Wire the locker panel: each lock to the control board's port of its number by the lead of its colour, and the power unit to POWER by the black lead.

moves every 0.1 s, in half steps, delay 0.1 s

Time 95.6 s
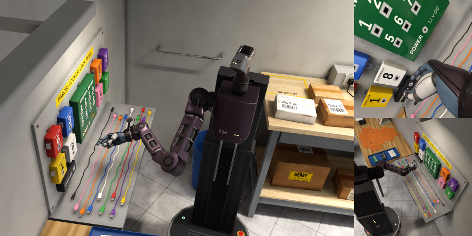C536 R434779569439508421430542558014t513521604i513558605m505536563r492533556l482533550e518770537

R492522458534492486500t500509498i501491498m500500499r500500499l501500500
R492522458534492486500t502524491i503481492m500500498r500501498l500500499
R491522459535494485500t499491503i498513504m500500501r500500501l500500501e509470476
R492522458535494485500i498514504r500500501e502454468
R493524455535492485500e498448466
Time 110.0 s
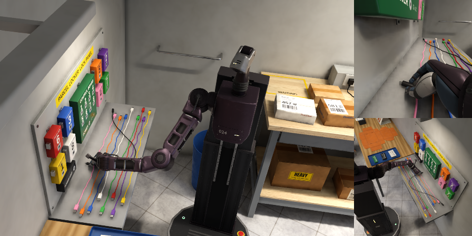C536 R418821584439578514520498598004t513527604i514549606m505537562r491534555l482532550e506772546

Rt501507498i501492497m500500499r500500499l501501499
Rt501512496i502488495m500500497r500500497l501500498
Rt501514495i502487495l501500498
Rt501515495i502486495m500500497l501500498
Ri502486494m500500497r500500498l501500498
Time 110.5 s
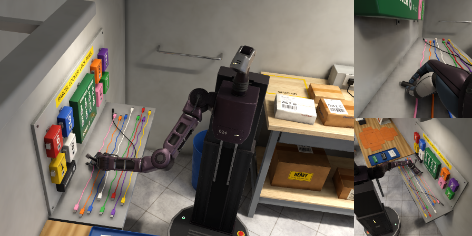C536 R418821584439578514520498598001t513528604i514548605m505537559r491534553l482533548e506772546

Ri503485494r500500498
Rt501515495m500500497r500500498l500500498
Rr500500498l500500498
Rm500500498r500500498
Rt502515494m500500498r500501498l500501498
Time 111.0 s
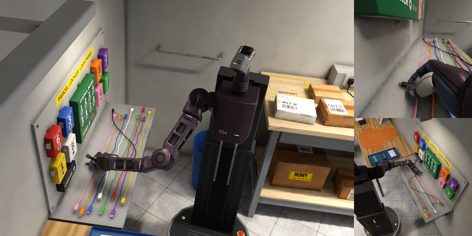C536 R418821584439578514520498598001t512529604i516547605m505537555r492534550l482533545e506772546

hold
hold
R504492500t504515495i500485493m500501499r500501499l500501499e500492493
R509482499e505488485
R516466499e513484475
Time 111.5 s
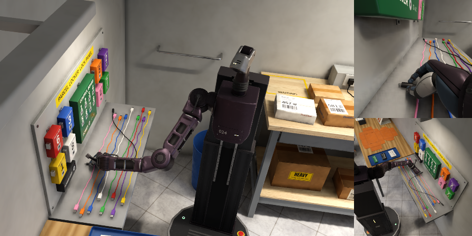C536 R418820584439578514520498598001t512529604i514547605m505538553r492535548l482534543e506771544

R523452502e519480470
R527436514499498503500e523472462
R534426524499496506500i503486494r500501499l500501500
R537416536498494508500
R536412546498492508500
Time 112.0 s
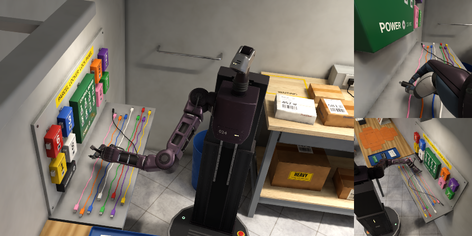C536 R425805587436576511517500598002t513528604i515547605m505538553r492536547l482535543e513763535

R537410555497492507500
R536414558500490504500
R531424561503492501500
R525434562503494498500
R511454559502498496500
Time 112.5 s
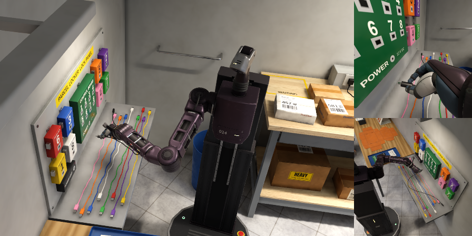C536 R432784601433574506510501599001t513529604i517547605m505538553r492536547l482535543e510755531

R495470553502500496500t504516494
R477486535
R468494520
R468496508
R476498503
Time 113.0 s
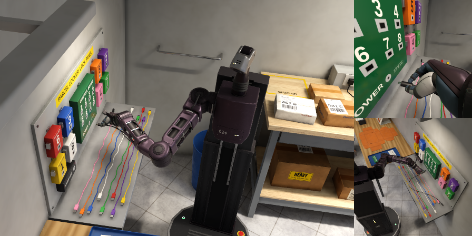C536 R428778610434575506509500600001t514529604i517547605m505538553r492536547l482535543e501753536

R486498500500500500500
R496498500
hold
hold
R497500502499504498500t505515494i500485493
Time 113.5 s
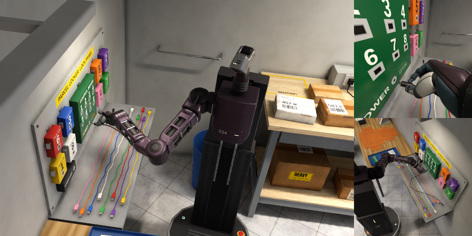C536 R425778611434575506509500600001t514529604i517547605m505538553r492536547l482535543e500753537

R490500504499508494500
R484500505500510493500
R483500503499510494500
R488500503
R494498501500502500500
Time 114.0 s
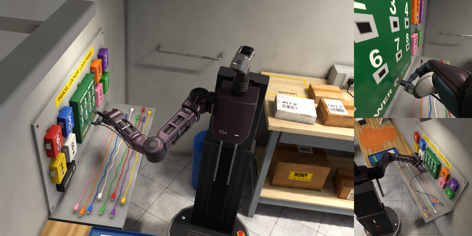C536 R421779611439578510516500599001t517529604i518547605m505538553r492536547l482535543e495750539

R497498502t498513495i499487494
R498498501t497509497i499491496
R498500501t496498502i497503502m500498509r500498509l501497507
Rt497499502i498502502
Rt498501502i499500502
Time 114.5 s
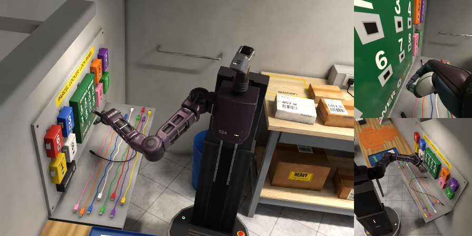C536 R420779612439578510517500599000t514533603i514544605m505536558r492534552l482533546e495751539

Rt499503500i500498500l500500502
Rt500504500
Rt500507498i501493498r500500499
Rt501513495i502487495m500500498r500500497l500500498
Rt500505498i501494498m500500497l501500498
